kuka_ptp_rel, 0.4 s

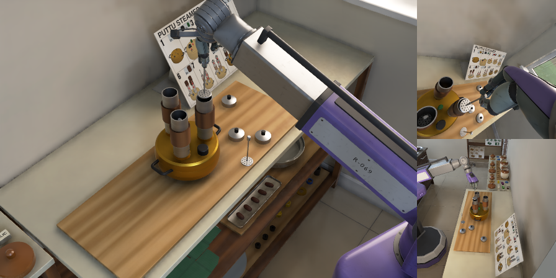R joints -22 111 180 -26 -84 44, 729 202 392, 0 0 -100, 91 -42 0, 4, tips 15 38 122, 24 55 121, 7 58 123, -8 29 65, -17 31 58. Torso joints 700. Base. Camera -201 689 1148, 62 -33 -71, -48 -88 -1

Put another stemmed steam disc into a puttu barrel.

PTP_REL {A1 0.04, A2 -0.36, A3 -0.7, A4 0.00, A5 0.34, A6 0.13}
GRIP(0.0)
SET_thumb({thumb_x -0.1, thumb_y -3.1, thumb_z 0.8})
SET_index({index_x 0.8, index_y 2.3, index_z 0.1})
SET_middle({middle_x -0.6, middle_y 2.3, middle_z 1.2})
SET_ring({ring_x 0.2, ring_y -0.3, ring_z 6.8})
SET_little({little_x -1.1, little_y 1.0, little_z 5.0})
